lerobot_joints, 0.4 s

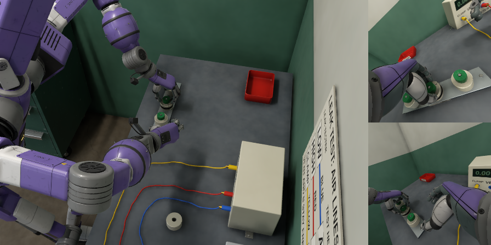R joints 127 21 -129 108 164 17 -1, 467 124 934, -24 73 -64, 95 31 0, 57, tips 15 11 124, 24 83 126, 6 83 125, -10 40 67. L joints -24 117 11 122 -155 34 -82, 456 321 856, 0 0 -100, -100 -4 0, 35, tips 15 -22 124, 24 -72 125, 7 -72 126, -10 -40 66. Torso joints 423. Base. Camera 590 -684 1937, -4 64 -77, 100 7 0
{"right_j1.pos": 126.8, "right_j2.pos": 21.4, "right_j3.pos": -129.4, "right_j4.pos": 107.9, "right_j5.pos": 164.1, "right_j6.pos": 17.3, "right_j7.pos": -1.1, "right_grip.pos": 60, "right_thumb_x.pos": 14.9, "right_thumb_y.pos": 10.6, "right_thumb_z.pos": 124.5, "right_index_x.pos": 23.8, "right_index_y.pos": 82.9, "right_index_z.pos": 125.6, "right_middle_x.pos": 6.0, "right_middle_y.pos": 83.2, "right_middle_z.pos": 125.2, "right_ring_x.pos": -10.0, "right_ring_y.pos": 40.3, "right_ring_z.pos": 66.5, "left_j1.pos": -24.1, "left_j2.pos": 116.9, "left_j3.pos": 11.3, "left_j4.pos": 121.7, "left_j5.pos": -155.3, "left_j6.pos": 34.4, "left_j7.pos": -82.1, "left_grip.pos": 37, "left_thumb_x.pos": 15.2, "left_thumb_y.pos": -21.6, "left_thumb_z.pos": 124.4, "left_index_x.pos": 23.7, "left_index_y.pos": -71.7, "left_index_z.pos": 125.5, "left_middle_x.pos": 6.7, "left_middle_y.pos": -72.0, "left_middle_z.pos": 125.6, "left_ring_x.pos": -9.9, "left_ring_y.pos": -40.5, "left_ring_z.pos": 66.1, "t1.pos": 422.9, "forward.pos": 0.0, "left.pos": 0.0, "turn_left.pos": 0.0}

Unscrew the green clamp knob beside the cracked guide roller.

{"right_j1.pos": 127.3, "right_j2.pos": 21.4, "right_j3.pos": -129.5, "right_j4.pos": 108.1, "right_j5.pos": 164.3, "right_j6.pos": 17.4, "right_j7.pos": -1.1, "right_grip.pos": 60, "right_thumb_x.pos": 15.0, "right_thumb_y.pos": 10.3, "right_thumb_z.pos": 124.5, "right_index_x.pos": 23.7, "right_index_y.pos": 83.1, "right_index_z.pos": 125.6, "right_middle_x.pos": 6.0, "right_middle_y.pos": 83.6, "right_middle_z.pos": 125.3, "right_ring_x.pos": -10.0, "right_ring_y.pos": 40.3, "right_ring_z.pos": 66.6, "left_j1.pos": -23.0, "left_j2.pos": 116.2, "left_j3.pos": 10.8, "left_j4.pos": 121.3, "left_j5.pos": -154.1, "left_j6.pos": 33.0, "left_j7.pos": -84.9, "left_grip.pos": 33, "left_thumb_x.pos": 15.2, "left_thumb_y.pos": -24.6, "left_thumb_z.pos": 124.4, "left_index_x.pos": 23.7, "left_index_y.pos": -68.7, "left_index_z.pos": 125.5, "left_middle_x.pos": 6.7, "left_middle_y.pos": -69.0, "left_middle_z.pos": 125.6, "left_ring_x.pos": -9.9, "left_ring_y.pos": -40.7, "left_ring_z.pos": 65.5, "t1.pos": 422.0, "forward.pos": -0.1, "left.pos": 0.1, "turn_left.pos": 0.0}
